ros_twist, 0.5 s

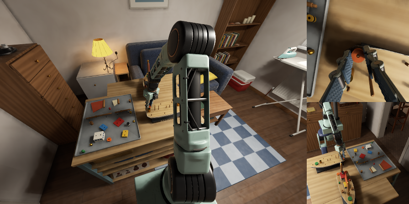R 553 -9 929, 15 10 -98, 49 -87 -1, 25. Base. Head -16 45. Camera -2 113 1533, 68 -19 -71, -27 -96 0

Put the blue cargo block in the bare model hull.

twist: {linear: {x: 0.001, y: 0.002, z: 0.018}, angular: {x: 0.00, y: 0.00, z: 0.00}}
gripper: {position: 0.036}
cmd_vel: {linear: {x: 0.000, y: 0.000}, angular: {z: 0.000}}
head: {pan: 0.00, tilt: 0.00}
